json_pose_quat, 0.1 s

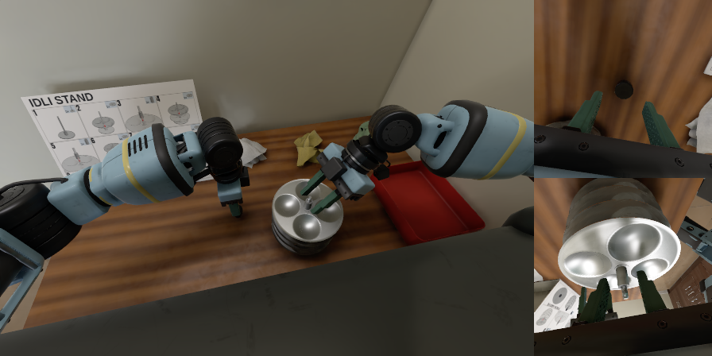R 371 -160 158, -9 58 -81, -99 -17 0, 40. L 446 15 88, 1 0 -100, 100 0 1, 58. Base. Camera 155 -14 564, 58 -12 -80, -20 -98 0
{"right": {"position": [0.371, -0.160, 0.158], "rotation": [0.201, -0.726, 0.614, 0.236], "gripper": 0.040}, "left": {"position": [0.446, 0.015, 0.088], "rotation": [0.003, 0.707, 0.707, 0.002], "gripper": 0.058}, "base": [0.000, 0.000, 0.000]}

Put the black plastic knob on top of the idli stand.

{"right": {"position": [0.372, -0.168, 0.176], "rotation": [0.202, -0.726, 0.614, 0.235], "gripper": 0.048}}
